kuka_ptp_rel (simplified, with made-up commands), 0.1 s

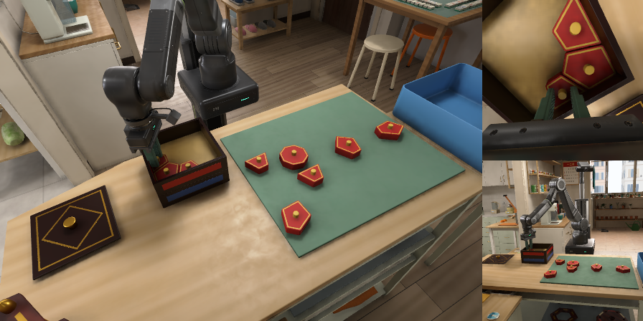R joints 35 42 82 0 57 -95, 448 -353 91, 0 1 -100, 86 -51 -1, 25. Torso joints 473. Base. Camera 1037 -361 616, -64 28 -72, 45 89 -6

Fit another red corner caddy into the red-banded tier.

PTP_REL {A1 -0.08, A2 -0.40, A3 -0.03, A4 0.00, A5 0.43, A6 0.08}
